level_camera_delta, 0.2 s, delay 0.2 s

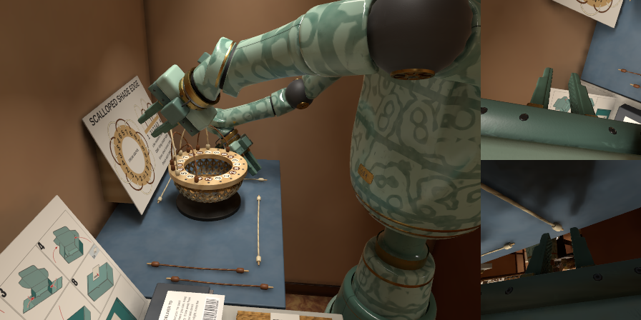R 68 613 1131, 63 72 -30, 44 -1 90, 28. L -159 265 658, -70 61 36, 65 76 -3, 24. Base. Camera 651, 1 46 89, 100 -3 0

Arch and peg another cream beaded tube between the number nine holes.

R514518493499500501500 L500500500 B500500500
